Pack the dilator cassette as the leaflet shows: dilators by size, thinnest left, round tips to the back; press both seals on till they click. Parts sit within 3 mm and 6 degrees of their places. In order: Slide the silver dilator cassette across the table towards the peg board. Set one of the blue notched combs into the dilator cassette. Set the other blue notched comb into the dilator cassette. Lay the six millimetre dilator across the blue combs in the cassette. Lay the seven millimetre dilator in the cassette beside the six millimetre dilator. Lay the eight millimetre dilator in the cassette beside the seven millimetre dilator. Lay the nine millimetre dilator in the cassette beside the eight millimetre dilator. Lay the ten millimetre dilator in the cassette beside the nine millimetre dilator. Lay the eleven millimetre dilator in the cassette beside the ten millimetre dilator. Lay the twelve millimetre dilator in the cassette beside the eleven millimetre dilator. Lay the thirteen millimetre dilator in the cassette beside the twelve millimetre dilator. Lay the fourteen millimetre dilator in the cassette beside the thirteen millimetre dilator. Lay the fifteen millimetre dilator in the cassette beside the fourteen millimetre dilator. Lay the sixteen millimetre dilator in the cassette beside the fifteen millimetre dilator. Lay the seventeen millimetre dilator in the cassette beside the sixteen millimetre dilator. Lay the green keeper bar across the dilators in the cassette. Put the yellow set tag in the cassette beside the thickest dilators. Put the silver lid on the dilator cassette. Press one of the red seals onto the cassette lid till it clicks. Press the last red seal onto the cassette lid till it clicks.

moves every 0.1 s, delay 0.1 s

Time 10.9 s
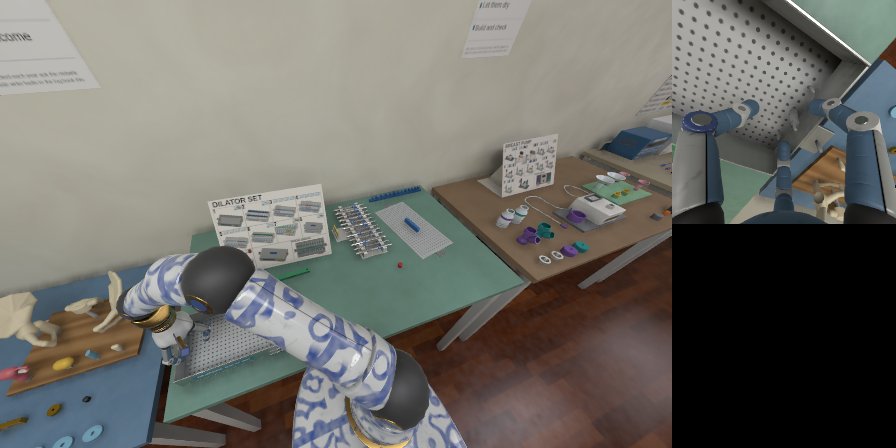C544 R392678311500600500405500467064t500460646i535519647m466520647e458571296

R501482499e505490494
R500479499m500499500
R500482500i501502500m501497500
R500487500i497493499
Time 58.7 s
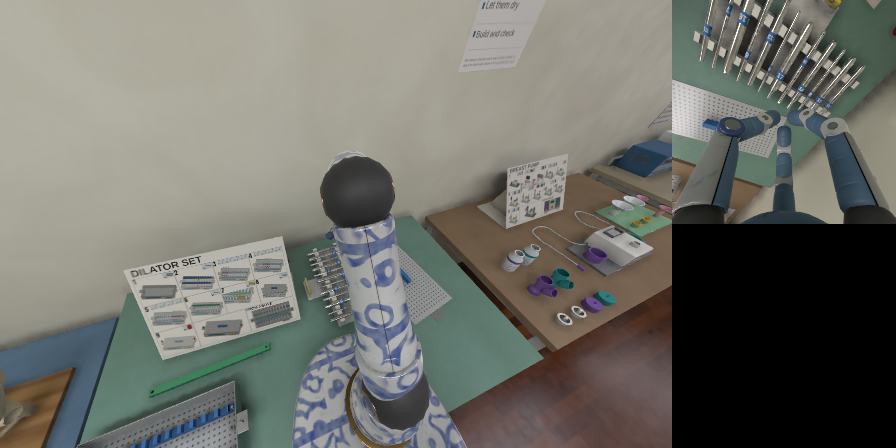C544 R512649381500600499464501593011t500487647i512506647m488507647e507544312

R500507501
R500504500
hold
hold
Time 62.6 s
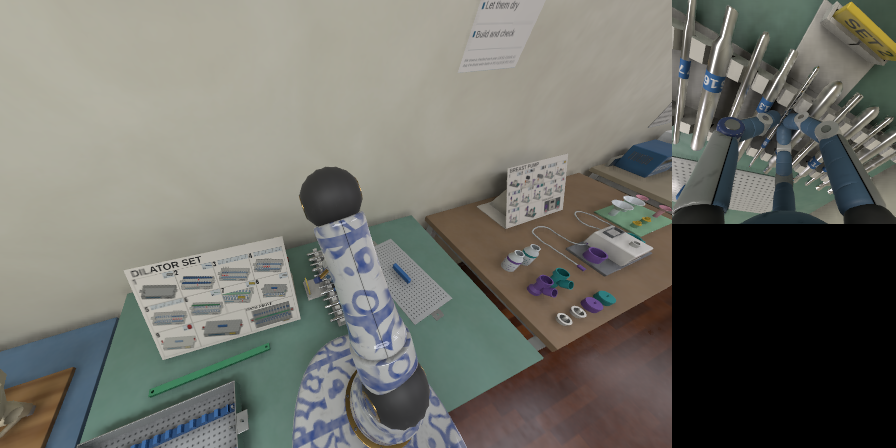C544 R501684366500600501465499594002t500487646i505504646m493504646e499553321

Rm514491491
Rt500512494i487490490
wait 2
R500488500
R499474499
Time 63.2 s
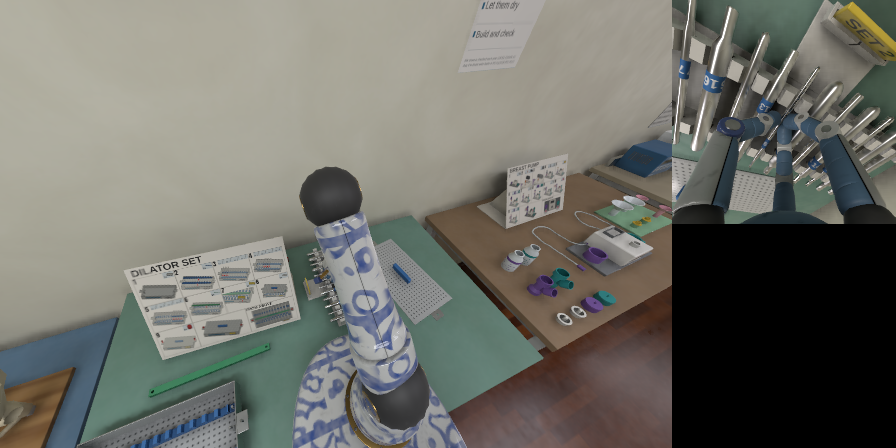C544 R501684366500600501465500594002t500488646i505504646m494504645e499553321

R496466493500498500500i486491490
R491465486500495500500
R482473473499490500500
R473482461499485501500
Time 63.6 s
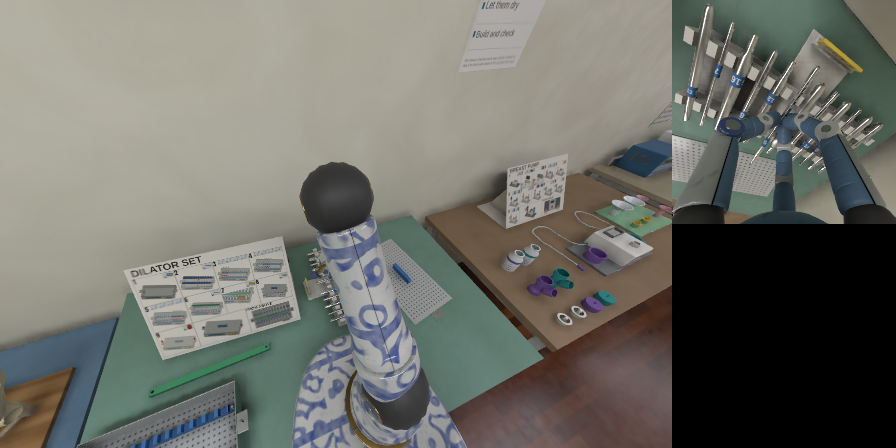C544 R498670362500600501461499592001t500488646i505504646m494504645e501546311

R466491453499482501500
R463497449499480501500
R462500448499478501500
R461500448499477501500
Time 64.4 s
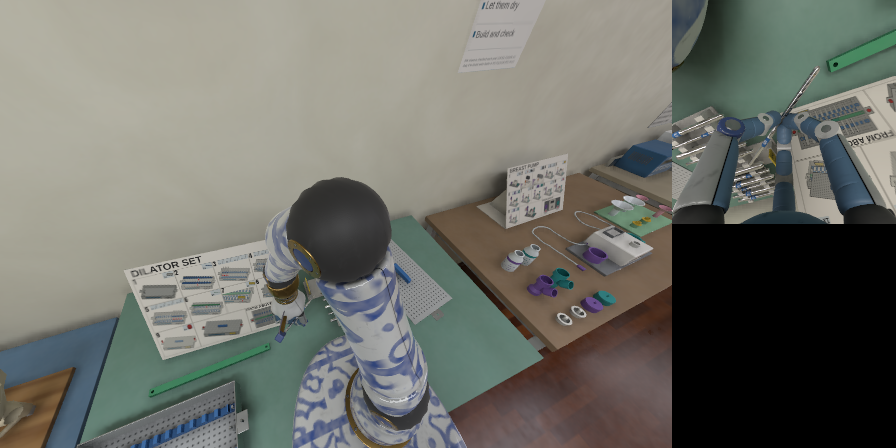C544 R467667320497600500413497550001t500488646i505504646m494504645e501537288

R459499454500467502500e488502486
R460499457500466502500
R463499462500466502500
R465499466500465502500
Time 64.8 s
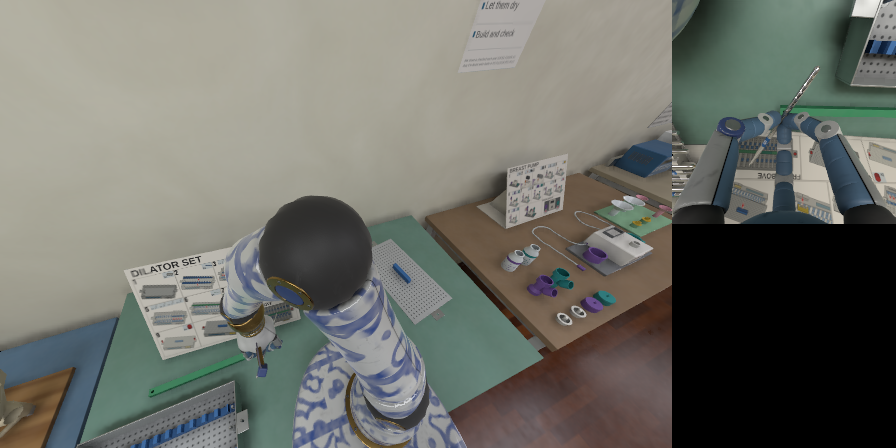C544 R450666302496600499400496504001t500488646i505504646m494504645e497538282

R467499469501465503500
R470499472501465503500
R471499475501466502500
R472499476501466502500
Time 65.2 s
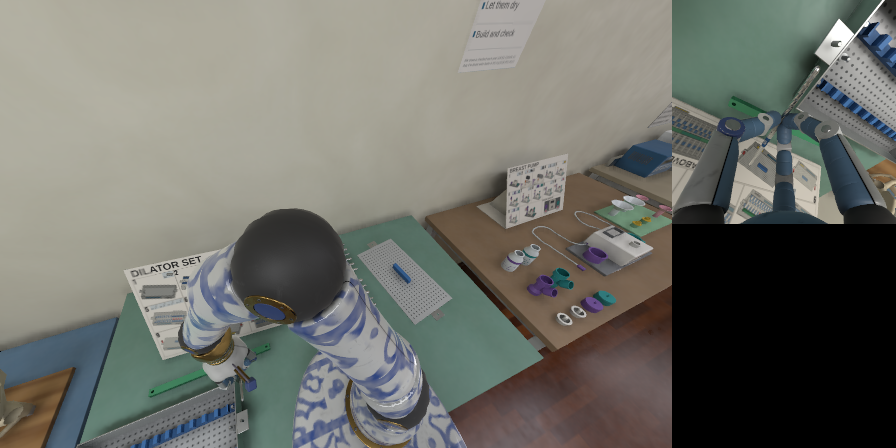C544 R436666289494600499411494454001t500488646i505504646m494504645e491540281

R472499477501466502500
R474499478502466502500
R474499479502466503500
R474499479502466503500
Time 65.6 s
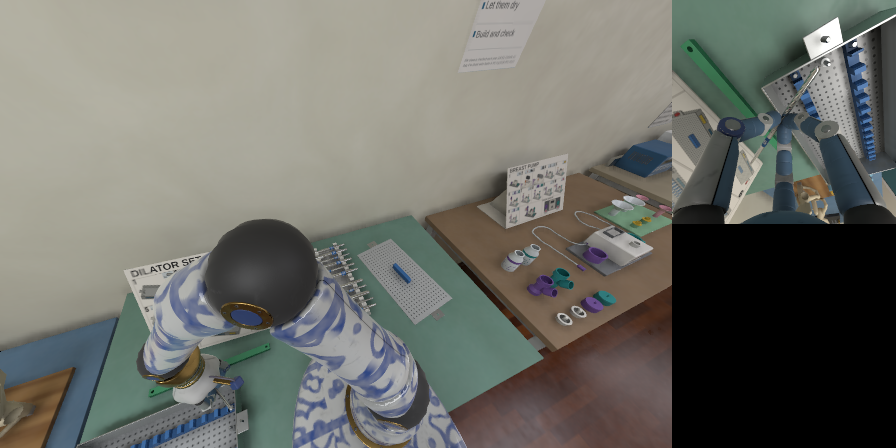C544 R424666279493600498445495417001t500488646i505504646m494504645e485543281

R474499480502466502500e485509499
R474499481502466502500e485510499
R474499481502466503500
R474499482503466503500
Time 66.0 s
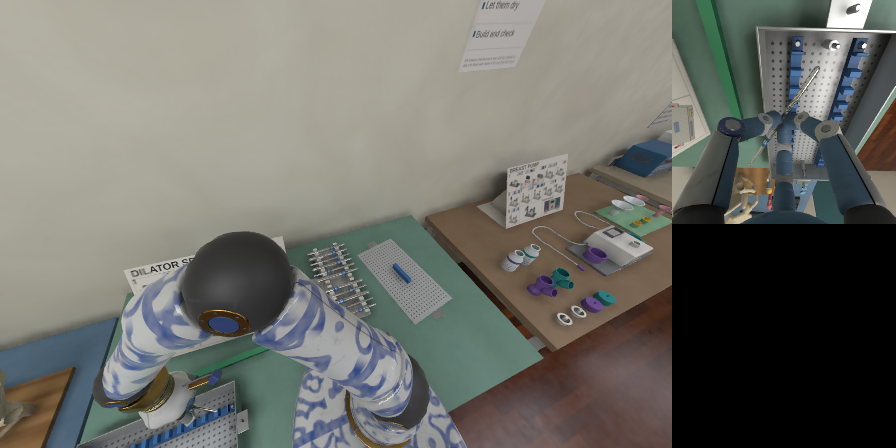C544 R413665271492600497493497400001t500488646i505504646m494504645e478548281

R475499482503466503500
R475499482503466502500
R474499482502467502500
R474499482502466503500
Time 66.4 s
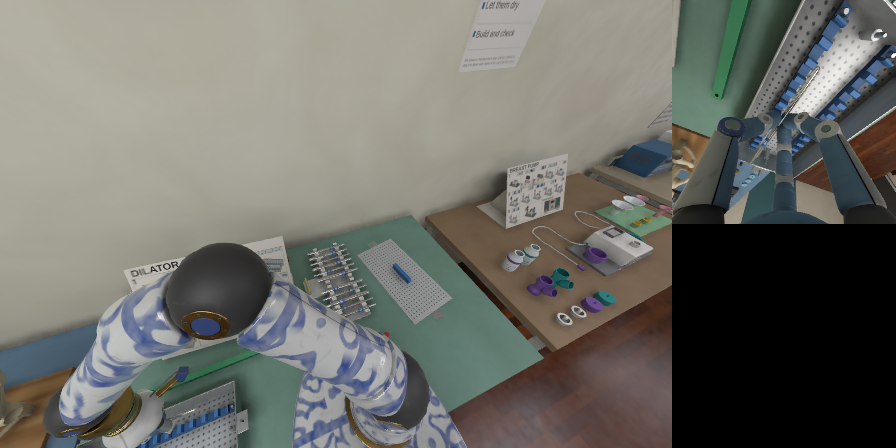C544 R402665263491600497542502409001t500488646i505504646m494504645e471553282

R474499482503466503500
R475499483503466503500
R475499482503466503500
R475499483503466503500
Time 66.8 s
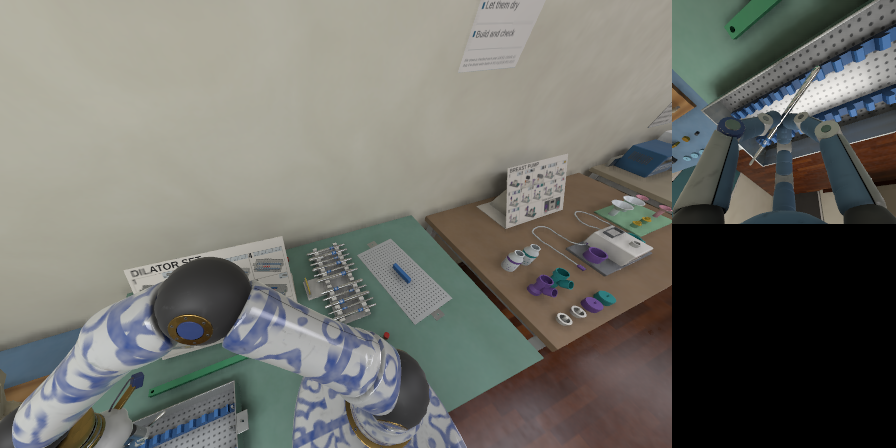C544 R391665256490599497581506442001t500488646i505504646m494504645e463561283

R475499483503466503500
R474500483503467503500
R474502483504466503500
R475505483504467504500
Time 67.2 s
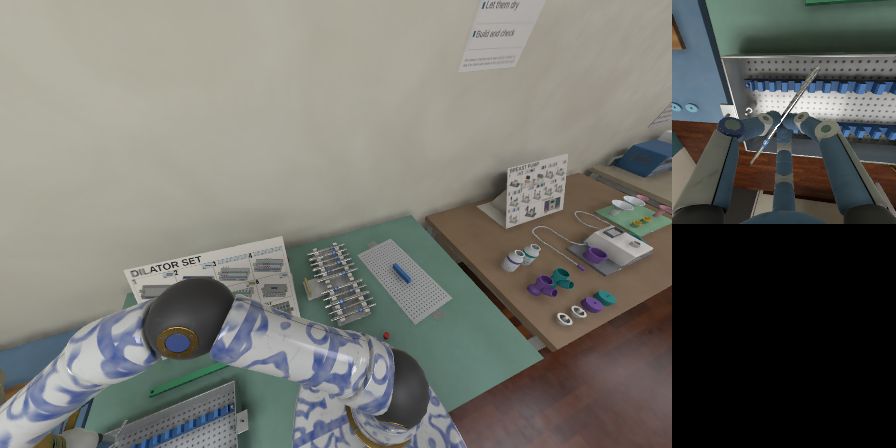C544 R379665248489599496599511488001t500488646i505504646m494504645e456571282

R477510485503469504500
R480514487503473503500
R487516491502483502500
R493515495501492501500
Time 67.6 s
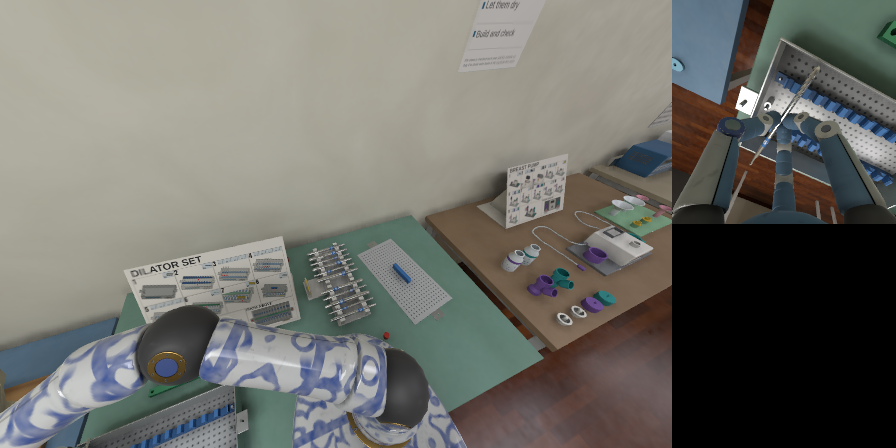C544 R370669242488599496594513531001t500488646i505504646m494504645e449583278

R498510499500497501500
R499506500500499501500
R500503500
hold
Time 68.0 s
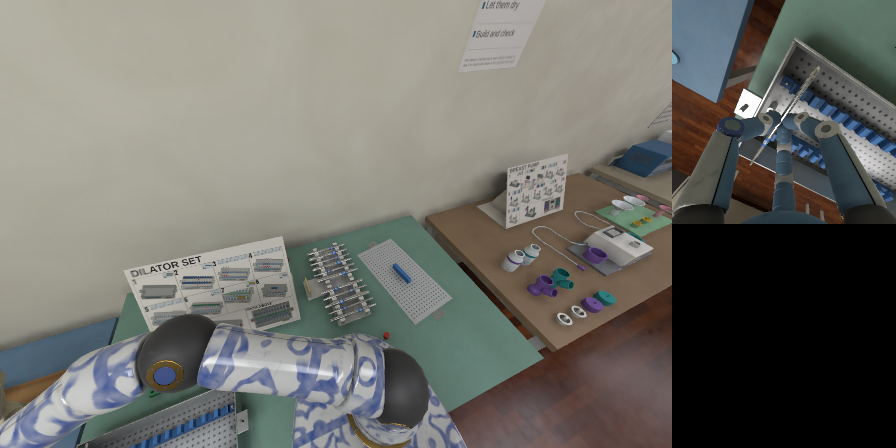C544 R369674241487599496592514536001t500488646i505504646m494504645e447587277

hold
hold
hold
R501507502500498500500
R501515503501497500500
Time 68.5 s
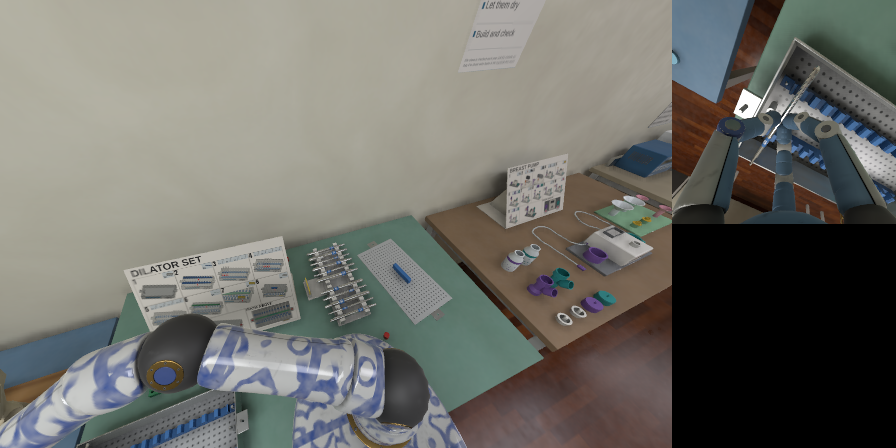C544 R369674241487599496592514536001t500488646i505504646m494504645e447587277

R500519502
R500518500
R501513500
R501507500
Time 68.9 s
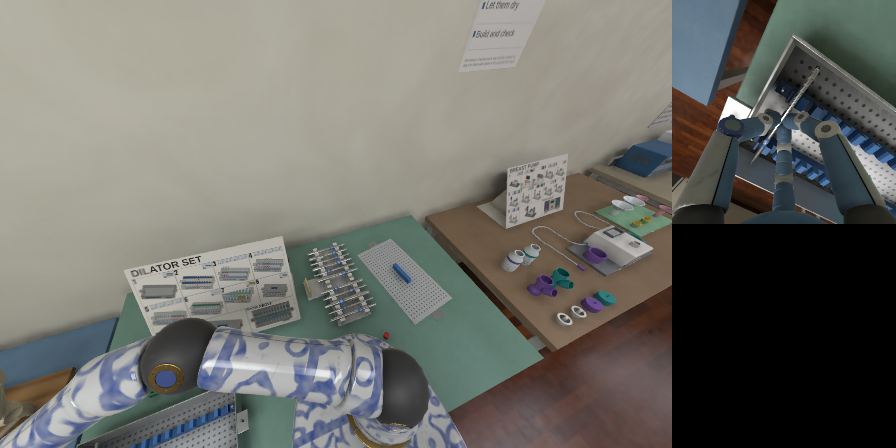C544 R369682242487599497592513538001t500488646i505504646m494504645e446590277

R500503500
R500501500t500512494
Rt500509496i491494494m509495494
Rt500502499i501499499m500500499
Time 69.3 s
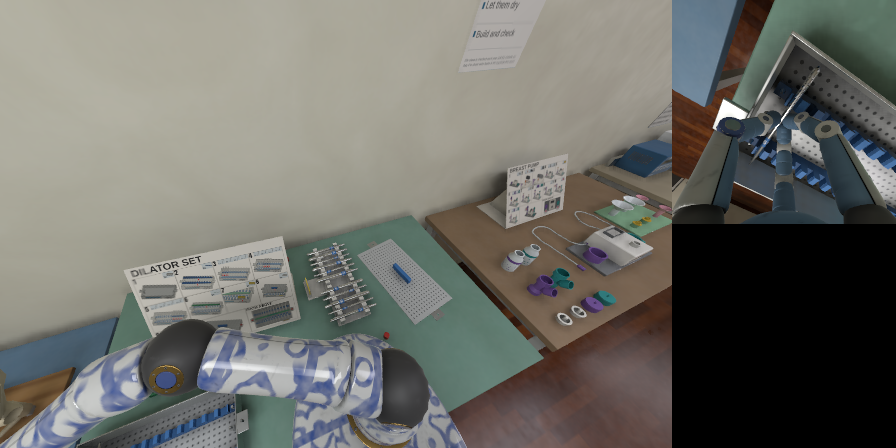C544 R369683242487599497592513538001t500487646i505504646m494504645e445591277

Rt500498500i507503501m494503501
Rt500498500i507503501m493503501
Rt500498500i508503501
Ri507503501
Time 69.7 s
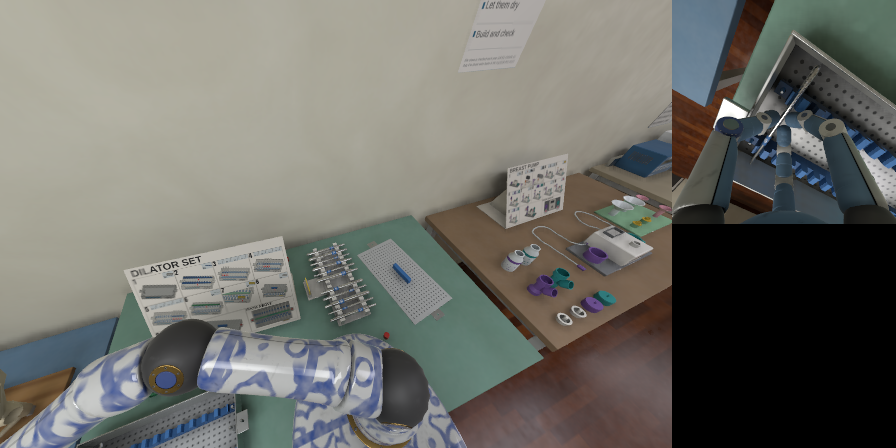C544 R369683242487599497592513538009t500486646i509506646m489506646e445591277

Ri507503502
Rt500501500i507503502
R500501501t500501500
Ri507502502
R500499501i504500502m501500500
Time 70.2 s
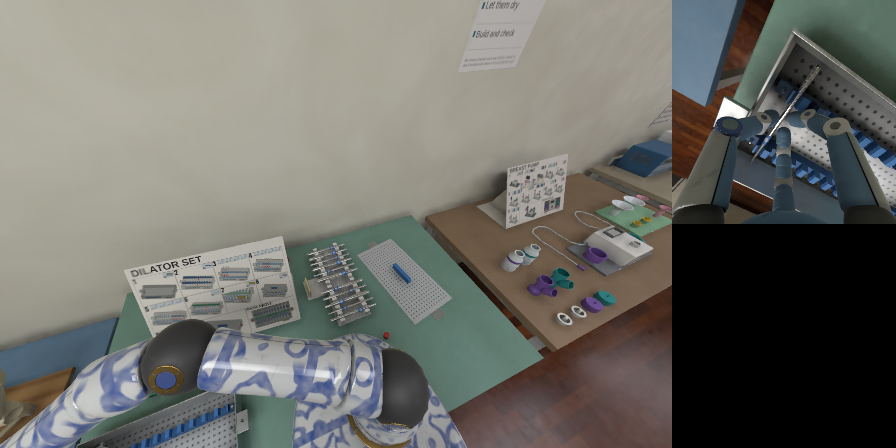C544 R369683242487599497592513538013t500485646i511508645m487507646e445591277

R500488501t500503499i500498500m504498498
R500476501t500506497i494495497m509495496
R501466502500501500500t500510495i487492493m513493493
R504462503499504500500t500498501i501501501m498502502
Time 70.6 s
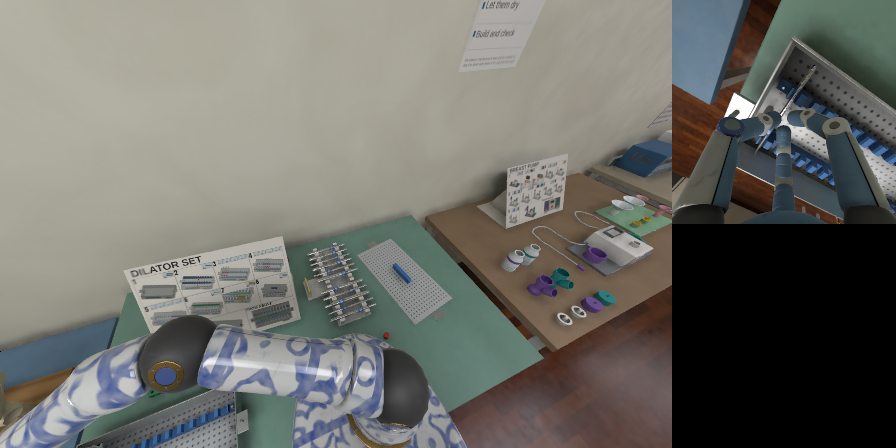C544 R369676242487599497592513538005t500489645i510505644m492505644e446588277

R511466509498513499500
R520473516498521498500e517466509
R526483521497528497500
R530491524496532497500
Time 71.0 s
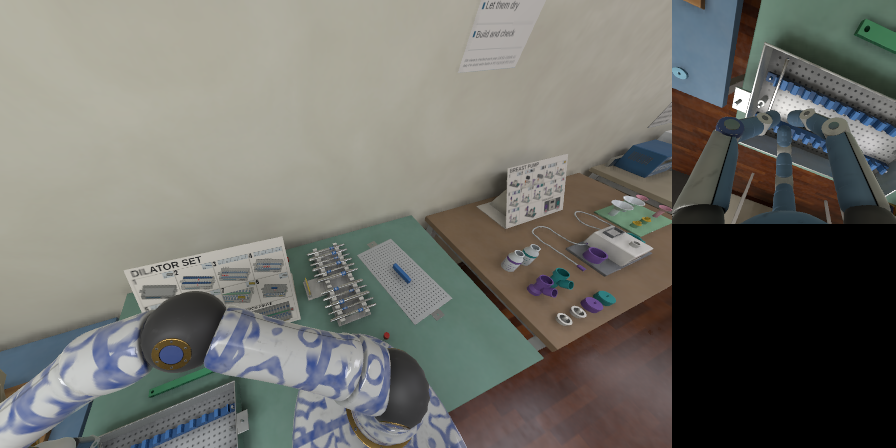C544 R375663247487599497598514516011t500486646i512507646m489507647e452577280

R531497526496534497500m499500500
R532500526496534497500
R532501525496534497500
R532502526497534497500
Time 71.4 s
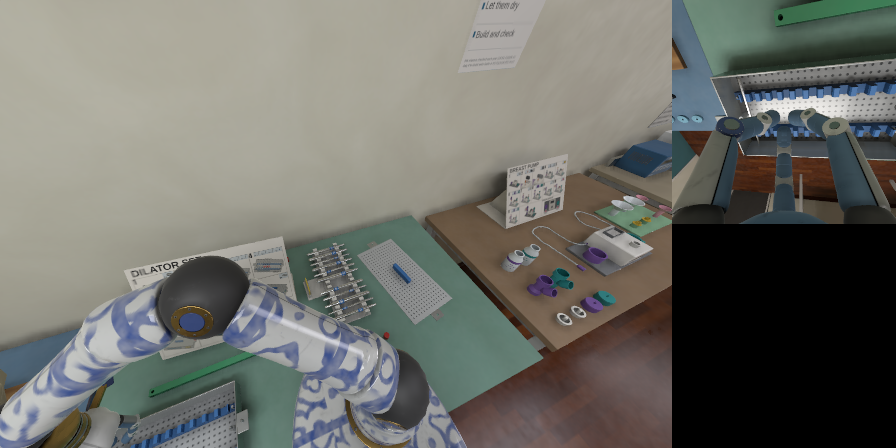C544 R389662258488599497594510467012t500486646i512507646m488507647e462564286

R532502526497534497500
R531502525497533497500
R531502526497533497500
R532502527497534497500
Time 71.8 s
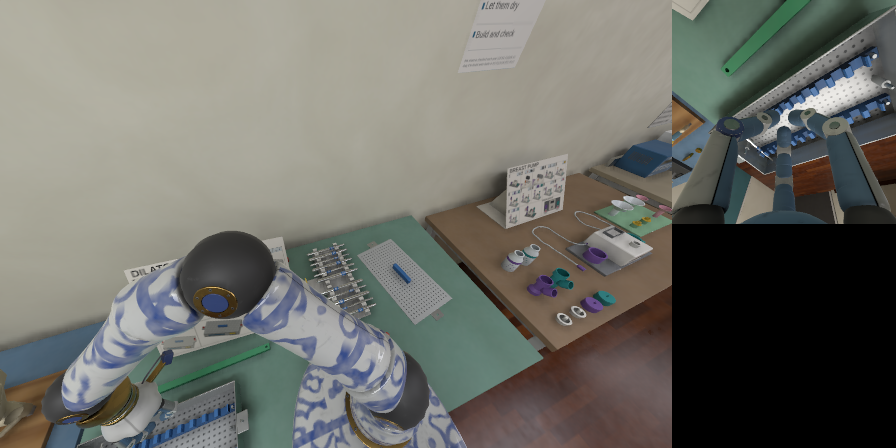C544 R402663269489599498566506425012t500486646i512507646m488507647e471554287

R532502527497534497500
R532501526497533497500
R532501526497533497500
R532502526498534497500
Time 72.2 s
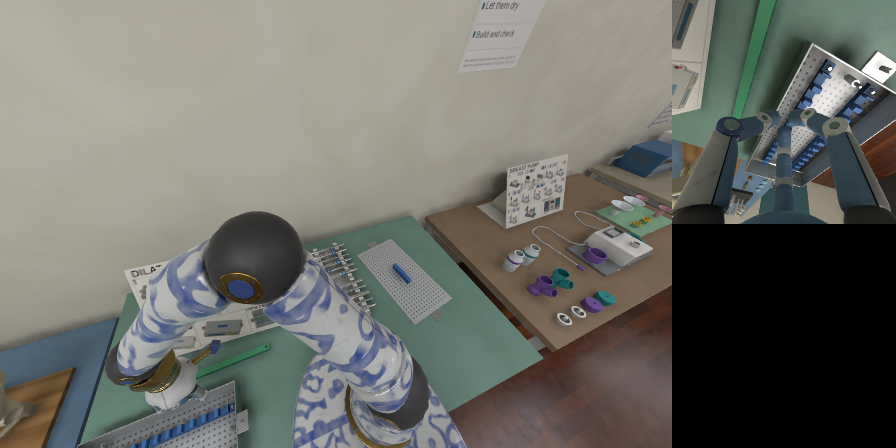C544 R416664280491600498522500402012t500486646i512507646m488507647e480548288

R532502526498534497500e517490495
R531501526498533498500
R531501526498533498500
R532502526498533498500
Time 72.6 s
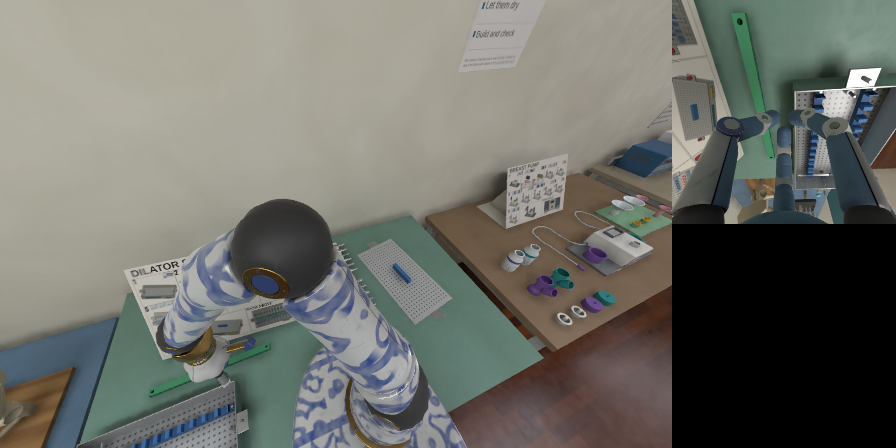C544 R429665291492600498472496404012t500486646i512507646m488507647e488543287

R533502527498534498500
R533501527498534497500
R532501528498534497500
R532502528499533498500
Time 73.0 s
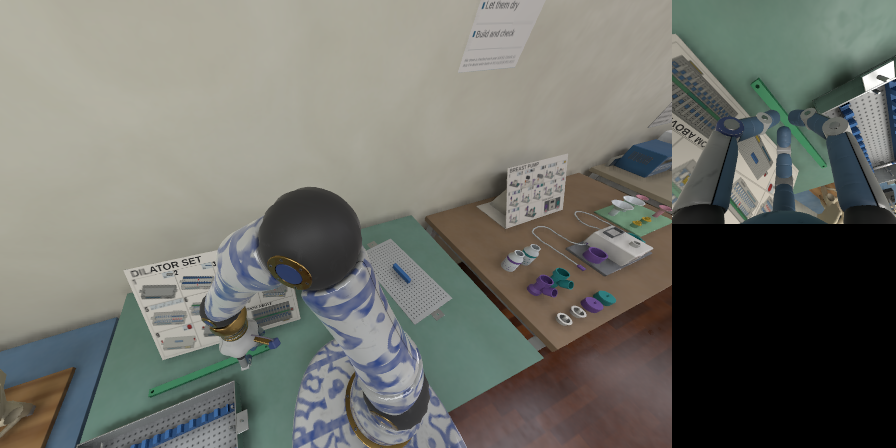C544 R444665302494600498429494430012t500486646i512507646m488507647e495540288

R533502528499533498500
R534501529499533498500
R533502531499534498500
R533502531499534498500
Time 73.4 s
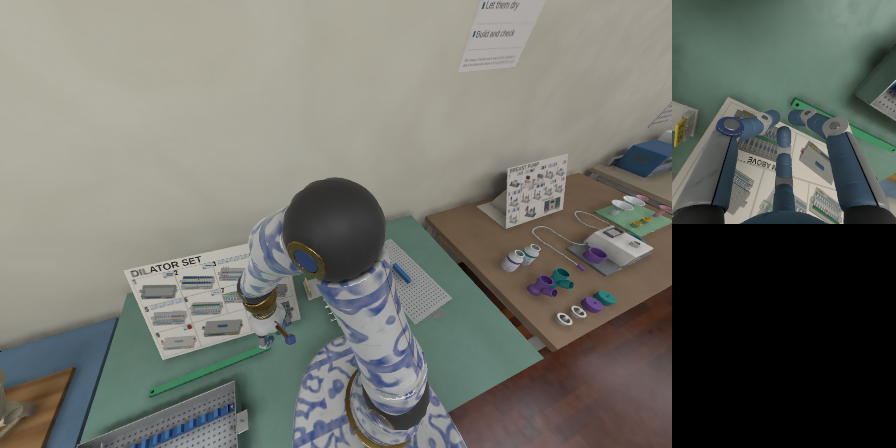C544 R458666314495600499404495473012t500486646i512507646m488507647e500538289

R534502531499533498500
R535503532500533498500
R534503534500534498500
R533504535500534498500
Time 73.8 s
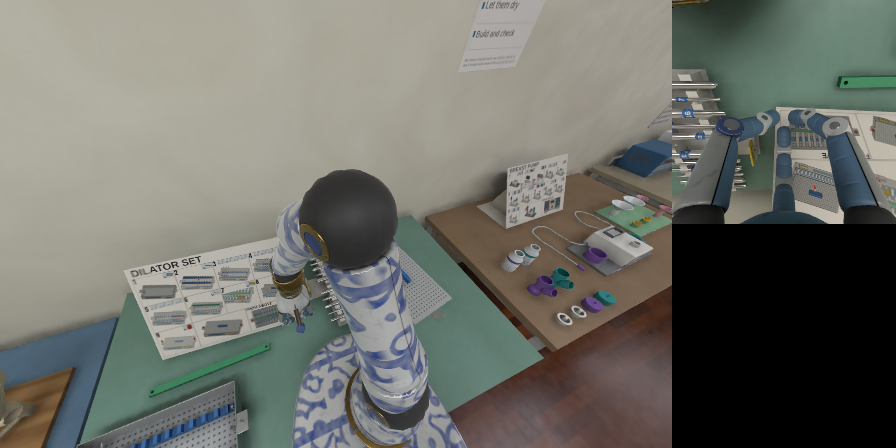C544 R473667328496600499403497522012t500486646i512507646m488507647e504538292

R533505536500533498500
R534506538500534498500
R533506541500534498500
R532507541500533498500e493511522
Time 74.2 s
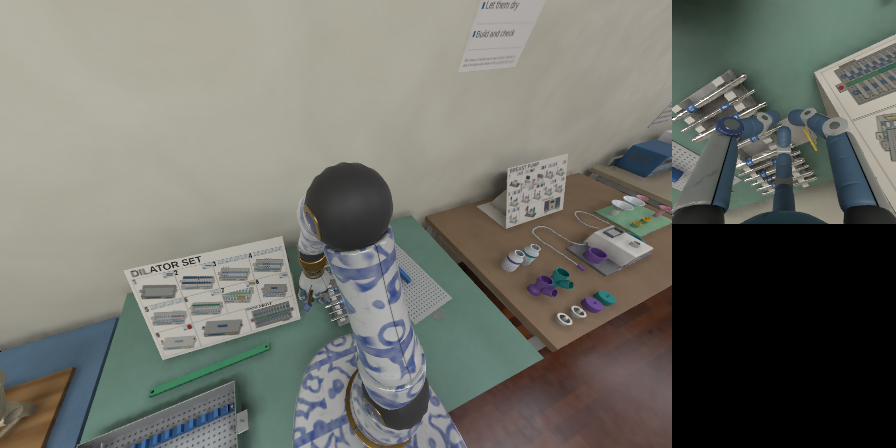C544 R487670344498600499426499567012t500486646i512507646m488507647e504540299

R528508537501529499500e492512521
R522507531501523499500e494511519
R516505523501516499500
R510504515501510499500
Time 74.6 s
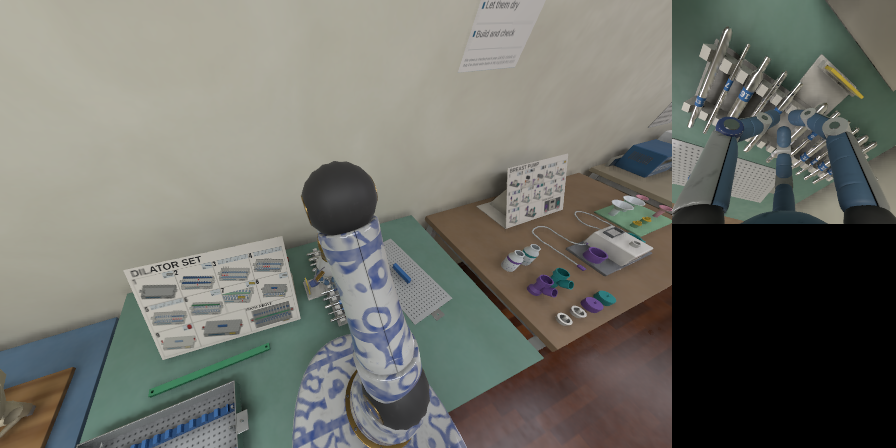C544 R498672358500600500457500590012t500486646i512507646m488507647e502545309

R505503508501506499500
R503502505501503500500
hold
R500501500500500500500
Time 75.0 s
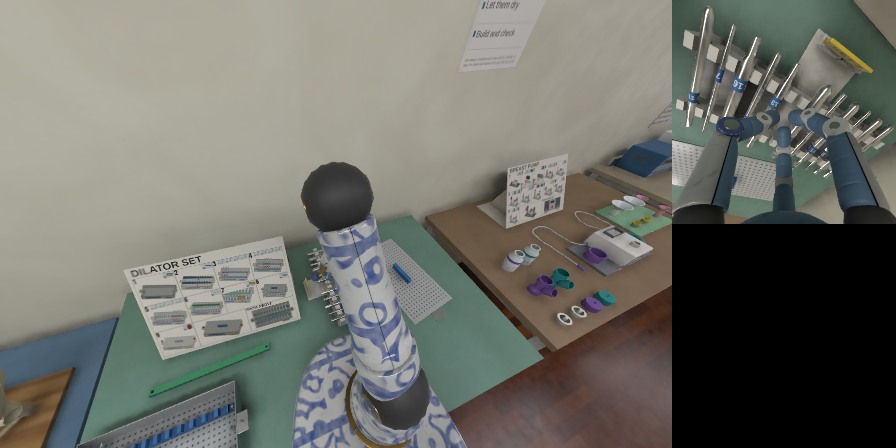C544 R501674362500600501465500594012t500486646i512507646m488507647e501546312

hold
R500500500
B499500500
B491497500
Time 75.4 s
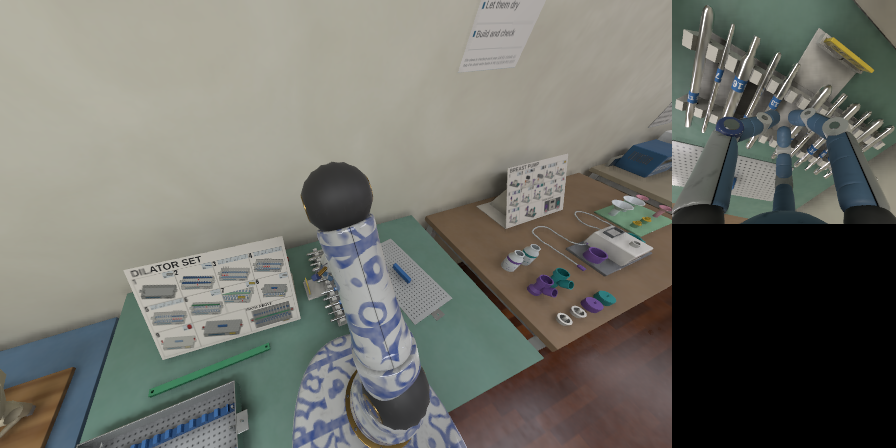C544 R500674362500600500465500594012t500486646i512507646m488507647e501547312

B477493500
B464488500
B457486500
B458487500
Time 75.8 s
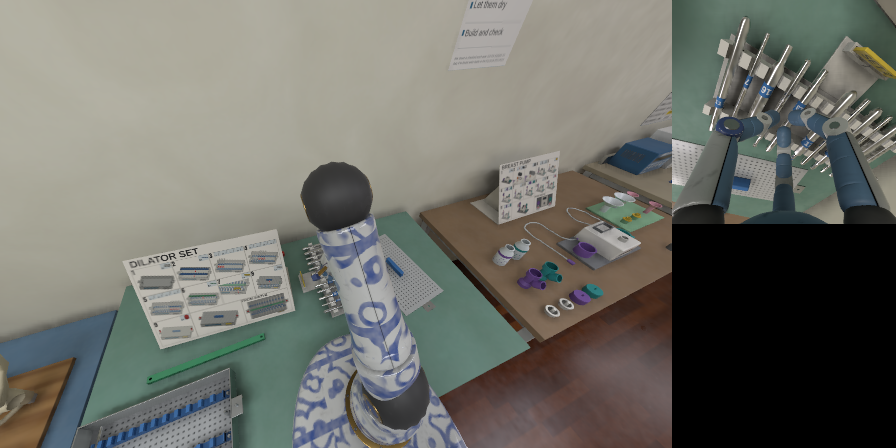C544 R500674362500600500465500594012t500486646i512507646m488507647e499547315

B467490500
B482494500
hold
hold
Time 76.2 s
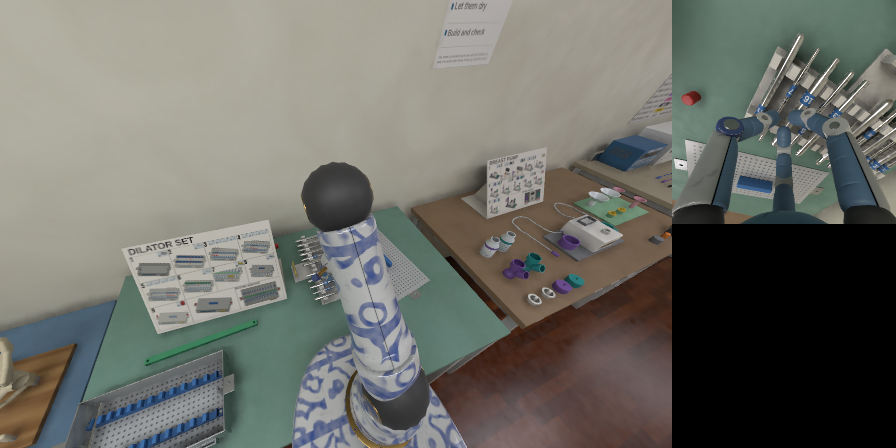C544 R500674362500600501465499594012t500486646i512507646m488507647e500547313

hold
hold
hold
hold
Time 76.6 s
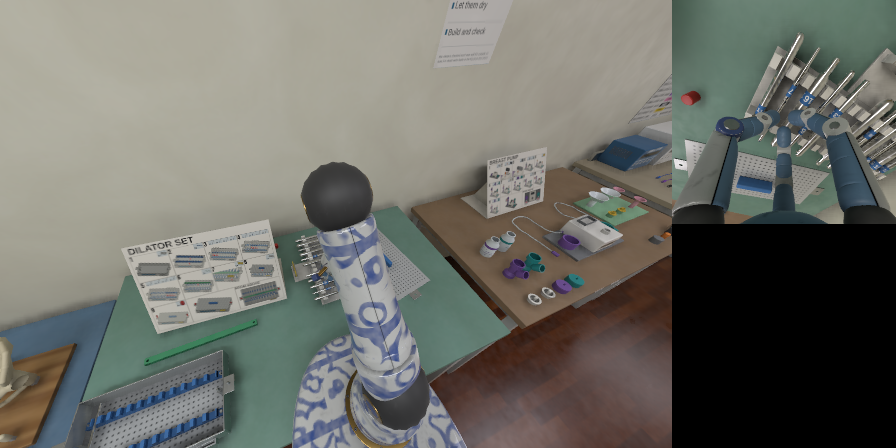C544 R500674362500600500465500594012t500486646i512507646m488507647e501547312

hold
hold
R500499500
hold
hold
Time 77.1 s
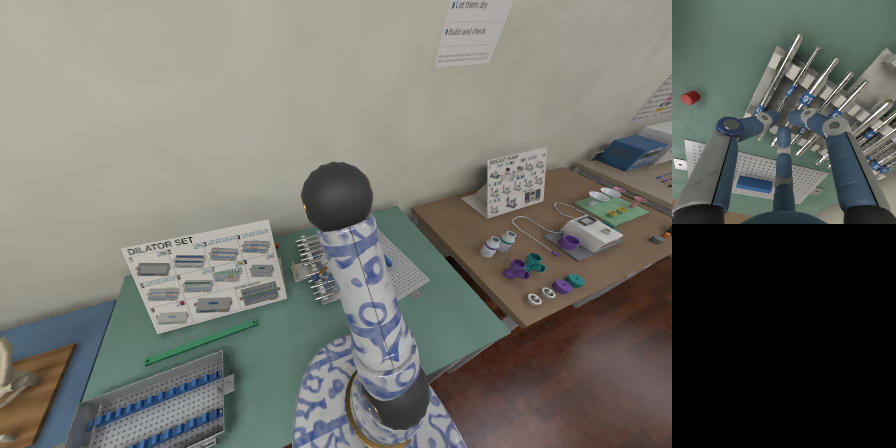C544 R500674362500600500465500594012t500486646i512507646m488507647e501547312

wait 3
R500509499500501500500
R501519499
R501522500
R501519500
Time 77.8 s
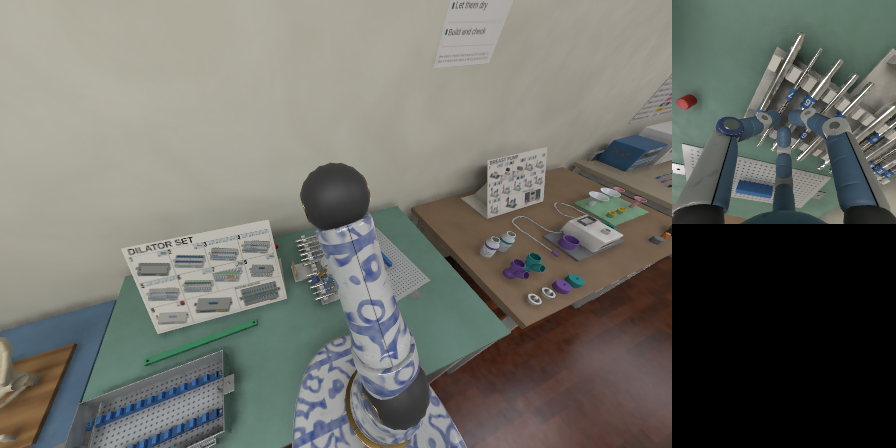C544 R500678362500600500465500594012t500486646i512507646m488507647e500548315

R500513500
R500507500
R500503500
hold
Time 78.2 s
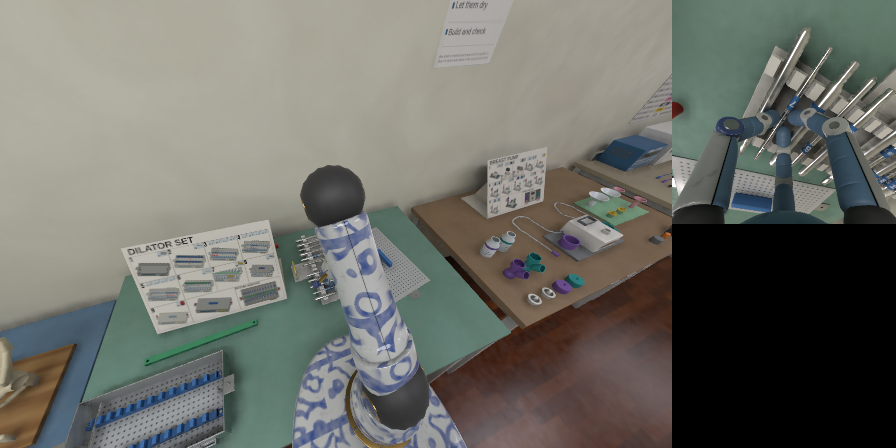C544 R501683362500600500465500594012t500486646i512507646m488507646e499552319

Rt500499501i500501501
Ri497498500m504498500
hold
Ri500501500
Rt500499500i501501500m505497500
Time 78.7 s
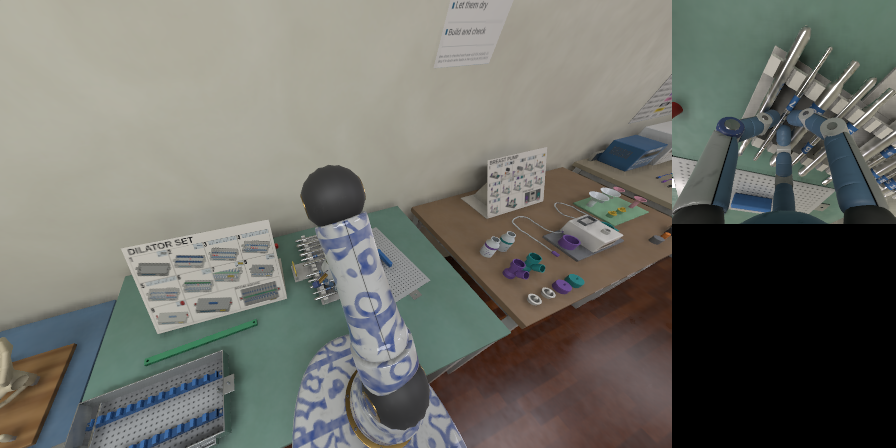C544 R501684362500600500465500594009t500486647i511506647m490506647e499552319

Rm505497500
Rm505497499
Rt500502499i498499499m503497497
Rt500506497i492496496m508494494
